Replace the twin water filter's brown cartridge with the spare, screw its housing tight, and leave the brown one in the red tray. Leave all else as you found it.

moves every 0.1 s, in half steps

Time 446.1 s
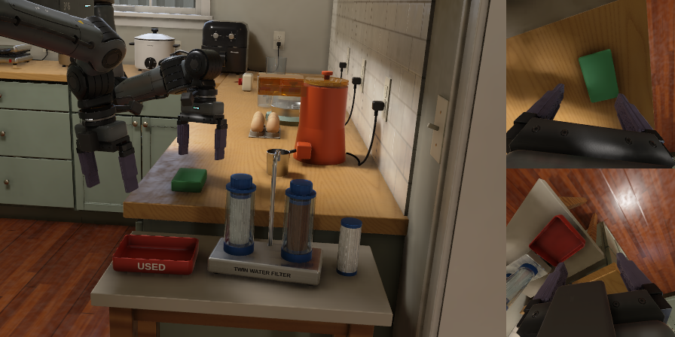C516 R433590519515599504415510552094e392500452 L473589581500599490413505550094e408565642

hold
R500496500 L500496500
R500486500e500486500 L500486500e500486500
R500474500e500472500 L500472500e500470500
R500462500e500462500 L501462498e500460500
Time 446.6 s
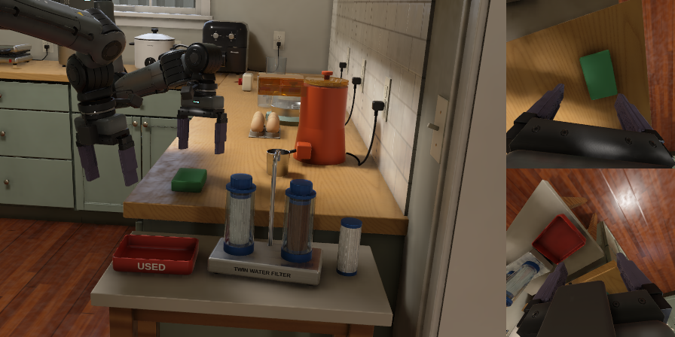C516 R433586519515599504415510552094e392497452 L473585581500599490413505550094e408561642

R500452500e500458500 L500454500e503458500
R500450500e501456498 L500450500e503458500
R500452500e501456498 L500452500e501458498
R500456500e500458500 L500458500e500458500
R500460500e500460500 L500460500e500458500
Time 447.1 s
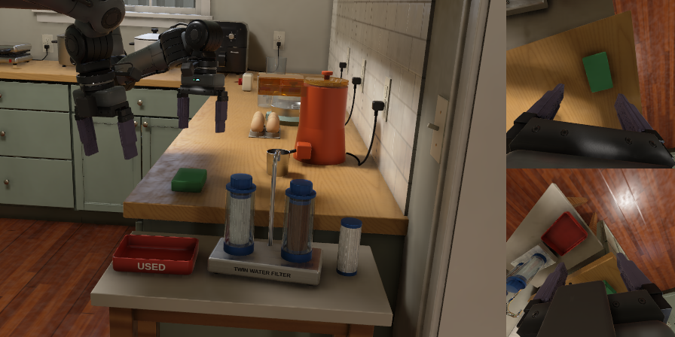C516 R433572519515599504415510552094e392485452 L473572581500599490413505550094e409550642

R500462500e500460500 L500460500e500460500
R502462501e500460500 L500460500e500460500
R502460501e500460500 L500460500e500460500
R500458500e500460500 L500460500e500460500
R500460500e500460500 L500462500e500460500
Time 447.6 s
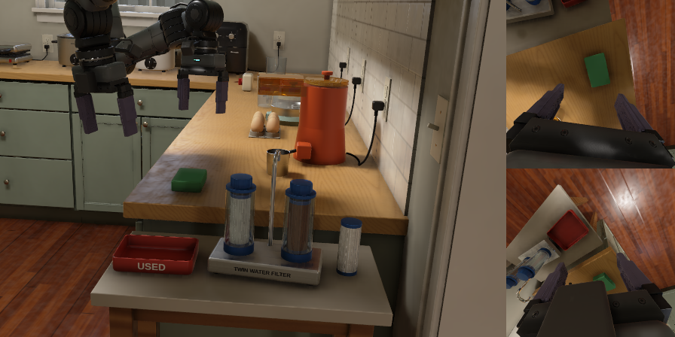C516 R433561519515599504415510552094e392473452 L473561581500599490413505550094e409539642

R500462500e500460500 L500460500e500460500
R500462500e500460500 L500462500e497460500
R500470500e500462500 L500470500e496460502
R500484500e500476500 L500484500e496472502
hold
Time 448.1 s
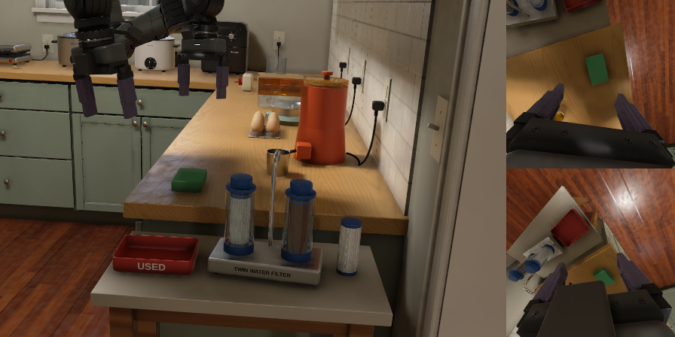C516 R433554519515599504415510552094e392464452 L473553581500599490413505550094e408528642

hold
hold
hold
hold
B501498500
B503492500
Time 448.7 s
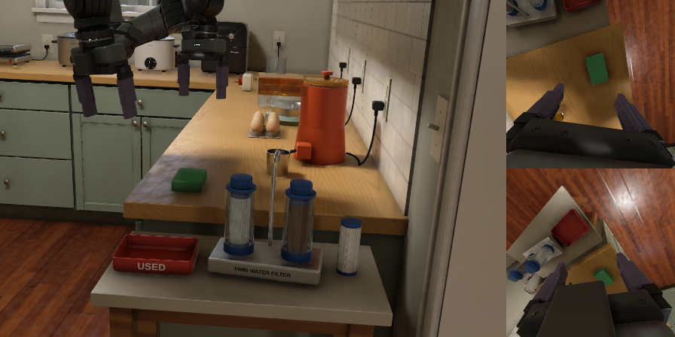C516 R433554519515599504415510552094e392464452 L473553581500599490413505550094e408528642

B506483500
B509473500
B512464500
B514456500
B517449500
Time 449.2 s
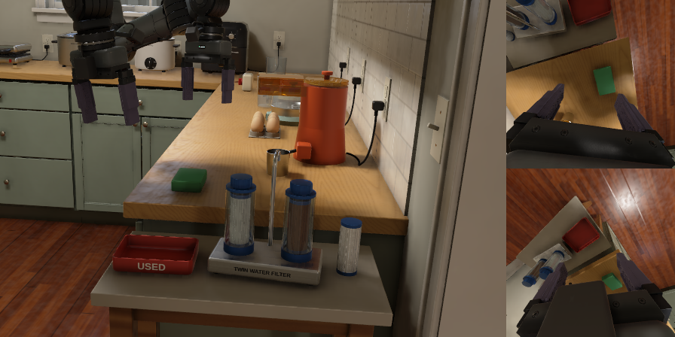C516 R437554503515599504415510552094e396464436 L477553565500599490413505550094e412528625

B519444500
B520441501
L500500500 B520438501
B521437500
B521437500
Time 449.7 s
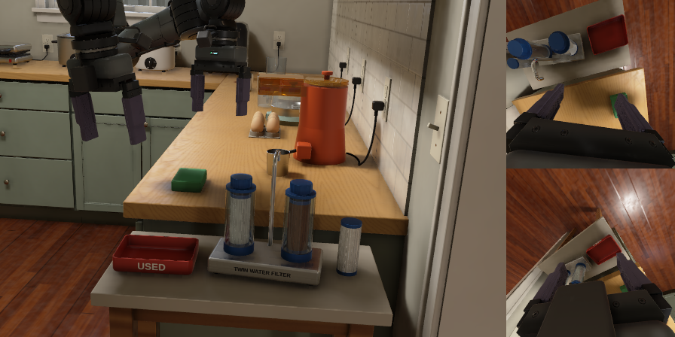C516 R446554469515599504415510552094e405464402 L486553531500599490413505550094e421528591

B520439500
B519443500
B517449500
B515455500
B513462500
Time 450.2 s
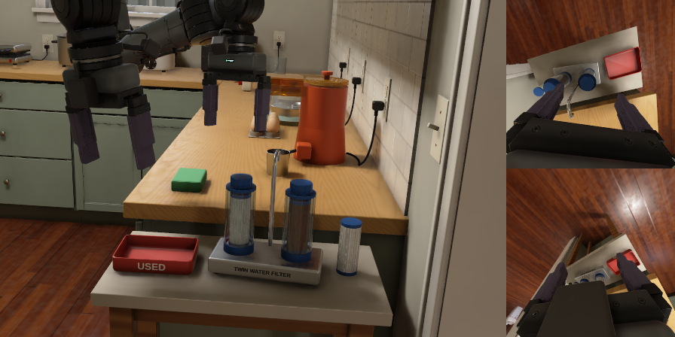C516 R454554438515599504415510552094e413464371 L494553499500599490413505550094e429528560

B510470501
B507479501
B504489500
hold
hold
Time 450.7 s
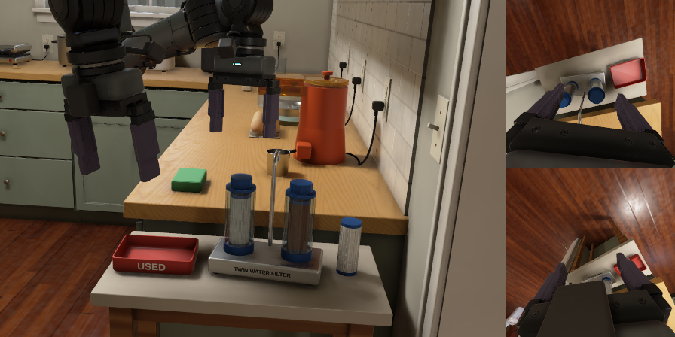C516 R457554427515599504415510552094e416464361 L497553489500599490413505549094e432528550

hold
hold
hold
hold
R503502502500504500500 L507504501500502497470
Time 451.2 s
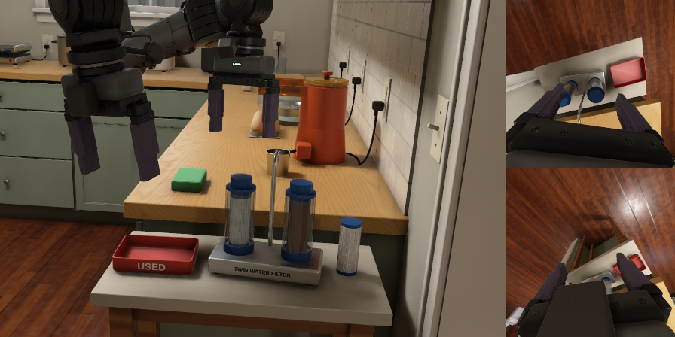C516 R457554428515599504415510552094e416464361 L497553490500599490413505550094e432528550

R506504505503510500472 L517510501499506494500
R511506509506518499500 L533514503499512489500
R514508511508526499500 L546512506498518483500
R519512518510530497500 L554504515499520479500
R521514519511534499500 L555494523499522476500
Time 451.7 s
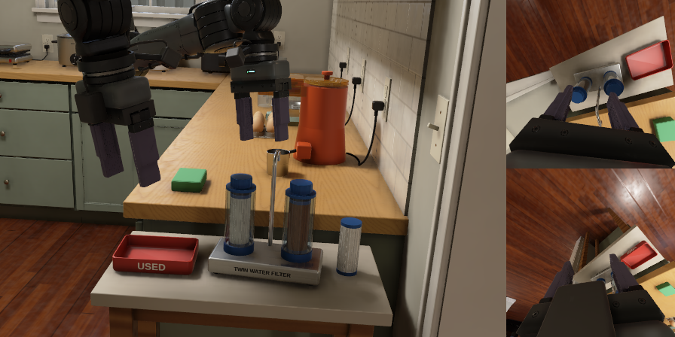C516 R461556431517598508429507570066e418466362 L508555492513598488423517561064e433528552

R522512520512536497500 L550490530497524475500
R521512519512536497500 L544492532497524475500
R521514519511536499500 L534504532497520478500
R522512520511536499500 L526514528498518480500
R522512517511536496500 L517518521498514486500
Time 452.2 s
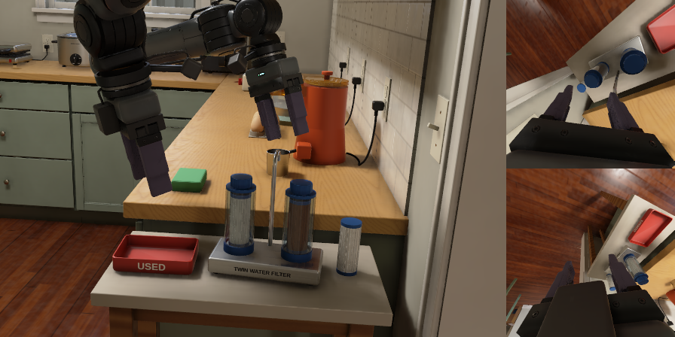C516 R467560437522597512458499591066e420471363 L518556500530594481442533575064e429530557

R520512516510534497500 L509516512499508492500
R517510514508526499500 L505510504
R514506511507520498500
L500500500
hold
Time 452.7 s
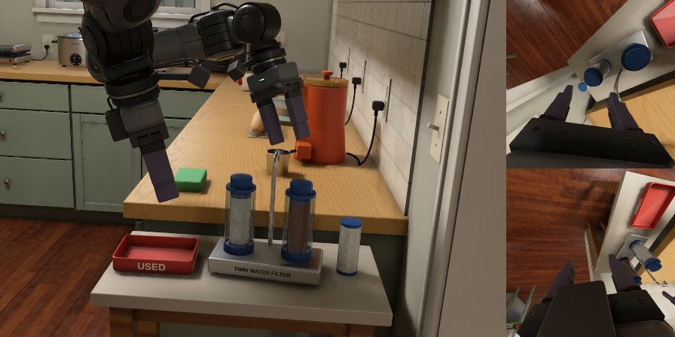C516 R470562439526596513476494597066e421474364 L519558501531593480445535576064e427530558

R500500500500500500500
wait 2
R503502502502504501500 L504510498503504502500
R506504505504510501500 L508520493507508508500
R511506509506516499500 L514534488513512516500
R514510511507524501500 L518546486518514522500
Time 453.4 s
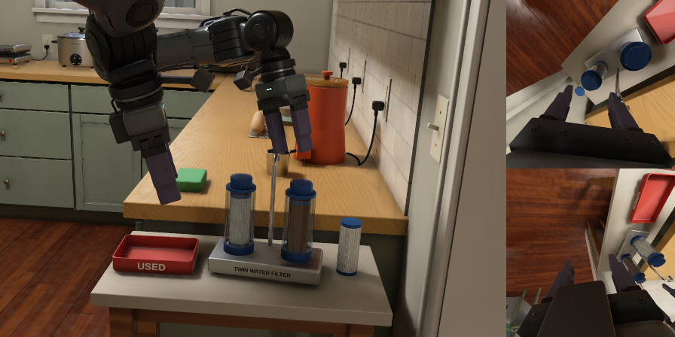C516 R472563441527595513485490598066e421476365 L521564499522596485448524582064e431529555

R519512515510530500500 L521552486520518523500
R520514516511534499500 L518554486518518522489
R520514516511534499500 L513552490517516521500
R522514517512534501500 L509546495512514517500
R522512517512536501500 L505534497507510511500
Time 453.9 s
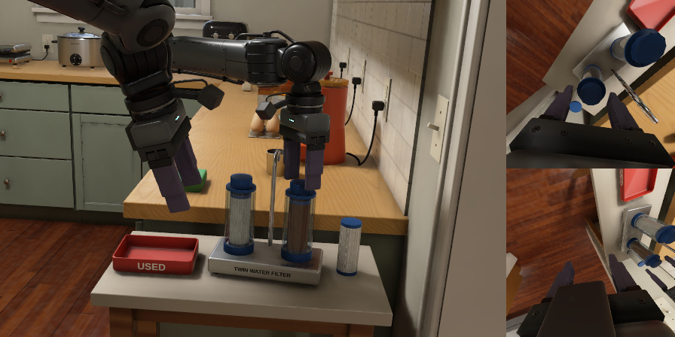C516 R478567445531594514517480596066e423482368 L525578497502600498458502591057e446523546

R522512517512536501500 L500522500505514507500
R519514518513534500500 L499510502503546502500
R522514517511534499500 L500502500500582500500
R520514516510534500500 L500500500500598500500
R522514517510534500500 L500500500500600500500
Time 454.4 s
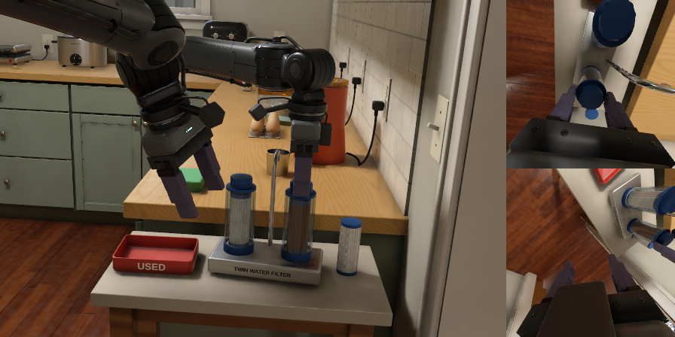C516 R484571450535593513548470583066e425488372 L525580497500600500520500598053e449521546

R523514516511536499500e510520516 L500500500500602500500
R520514516513536500500 L500500500500600500500
R520512516512534501500 L500500500499600502500
R520512516512532501500 L500500500499600502500
R520514516515532504500 L502498501500600500500
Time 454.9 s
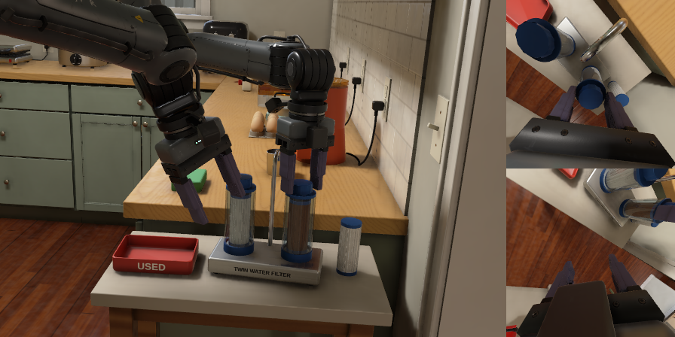C516 R490575454538592512572463559066e428495377 L525580497500600500592500539053e454519546

R518514516516530505500 L500500500500600500500e534480502
R513510516516522505500 L500500500500600500500
R511506509512514504500 L502500501500600500500
R505504504508508503500 L500500500500600500500
L500500500500594500500
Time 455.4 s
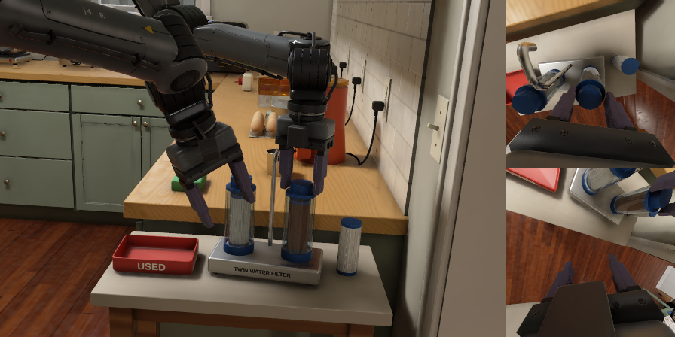C516 R493577457536592516582460542066e428498380 L525580497501600500584499446053e463514548

R500500500500500500500 L500500500502558501500
hold
L498500499499502502500
L498500499499500502478
L500500500500498500500
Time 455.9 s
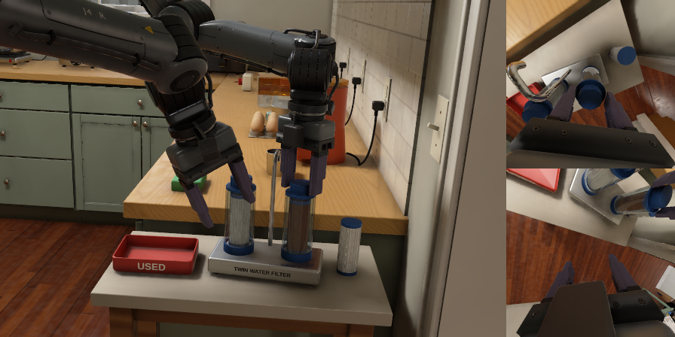C516 R493577457536592516581460542066e428498380 L525580497500600500574500432053e466511548

hold
hold
hold
hold
hold
L501500498498500499490
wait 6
L501500498498486499500
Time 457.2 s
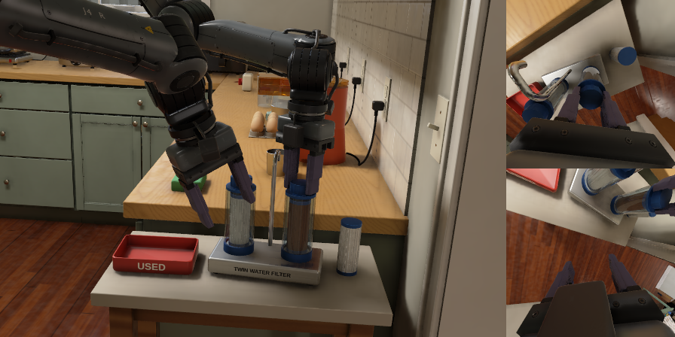C516 R493577457536592516581460542066e428498380 L525580497500600500574501433039e466511548

L501500498498470499500
L501500498500452500500
L501500498500442500500
L501500498500460500500
L501500498500484500500
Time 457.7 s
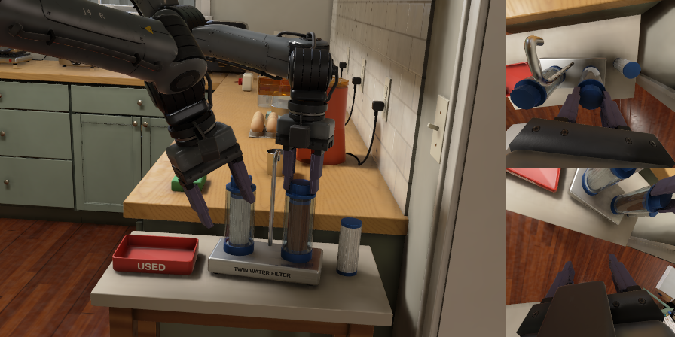C516 R492577457536592516582460542066e428498380 L525580497499600500593501464039e463514547

hold
hold
R502500501502502501500 L501500498500458500500
R505502504506506502500 L501500498500414500500
R507506508511512506500 L501500498500398500500
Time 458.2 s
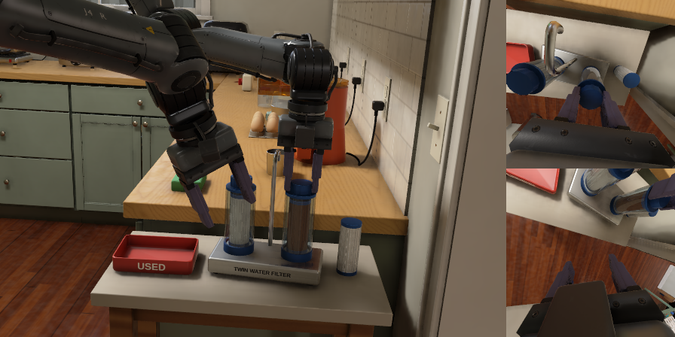C516 R493577458536592517583460540066e428499380 L525580497500600500600500497039e459516546

R510508510515516507500 L501500498500396500500
R514508514519520508500 L501500498500396500500
R516510515521524509500 L501500498500398500500
R519510518523526510500 L501500498500398500500
R518510516523524510500 L501500498500398500500
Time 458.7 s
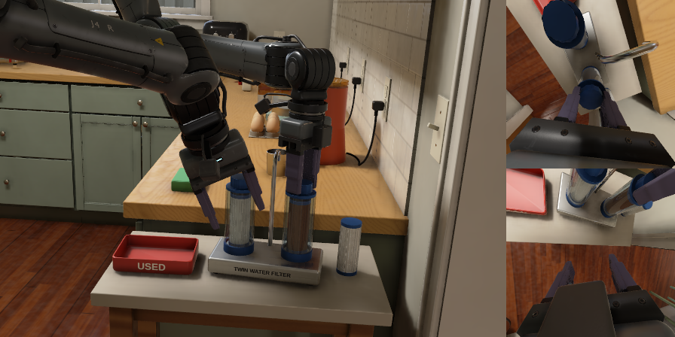C516 R496580462533591527592463515066e428502383 L525580497500600500557500582039e452520545

R518510516523524510500 L501500498500398500500
R518512516523524510500 L501500498500398500500
R518510516523524510500 L501500498500398500500
R518510516523526510500 L501500498500396500500
R518510516523526510500 L501500498500396500500
